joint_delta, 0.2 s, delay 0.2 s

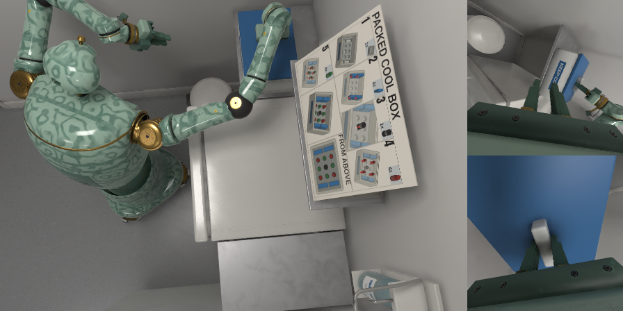R joints 137 56 -102 59 -119 120 -64, 621 -482 162, 19 9 -98, -46 89 -1, 22. L joints 132 10 -82 114 -129 78 133, 465 -135 195, 49 -57 -66, 42 -50 75, 20. Torso joints 157. Base. Camera -50 -613 1277, 19 8 -98, 38 -93 0

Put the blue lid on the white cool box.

R494505504510502492509478 L500501500501500500500500 B500500500
